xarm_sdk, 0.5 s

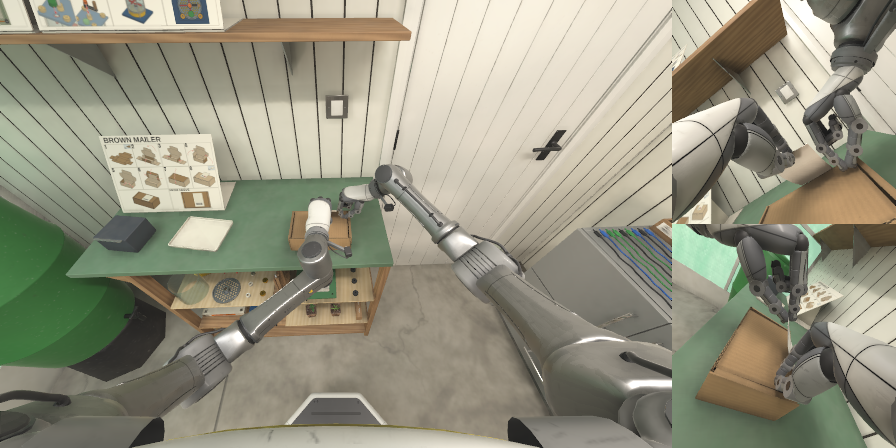R 720 -32 89, 5 24 -97, 18 95 25, 0, tips 18 46 131, 19 58 134, 7 48 67, -11 46 60. L 684 35 156, 76 0 -64, -64 1 -76, 0, tips 17 -43 133, 18 -54 135, 7 -49 68, -11 -47 60. Base. Head 0 48. Camera 136 0 695, 67 0 -75, 0 -100 0
right.set_servo_cartesian([719.6, -32.2, 89.0, 165.6, 0.3, 169.4])
right.set_gripper_position(0)
right.move_thumb(18.1, 45.9, 131.1)
right.move_index(18.9, 57.8, 134.3)
right.move_middle(6.9, 48.4, 67.3)
right.move_ring(-10.9, 46.4, 60.0)
left.set_servo_cartesian([684.1, 34.7, 155.6, -130.1, 0.2, -90.4])
left.set_gripper_position(0)
left.move_thumb(17.4, -42.9, 133.4)
left.move_index(18.1, -54.3, 135.2)
left.move_middle(6.6, -48.5, 68.1)
left.move_ring(-10.8, -47.0, 59.8)
base.move(0.0, 0.0, 0.0)
head.move(0.0, 47.9)

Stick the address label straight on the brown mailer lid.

right.set_servo_cartesian([720.5, -36.8, 96.9, 166.7, 0.1, 169.4])
right.move_thumb(16.9, 41.6, 134.0)
right.move_index(17.6, 58.8, 135.2)
right.move_middle(6.9, 47.0, 80.2)
right.move_ring(-10.8, 43.5, 71.2)
left.set_servo_cartesian([683.6, 34.8, 155.8, -130.1, 0.2, -90.4])
left.move_thumb(13.3, -55.4, 128.5)
left.move_index(20.1, -41.8, 130.1)
left.move_middle(6.6, -47.7, 68.6)
left.move_ring(-10.8, -47.0, 59.7)
base.move(0.1, -0.2, 0.0)
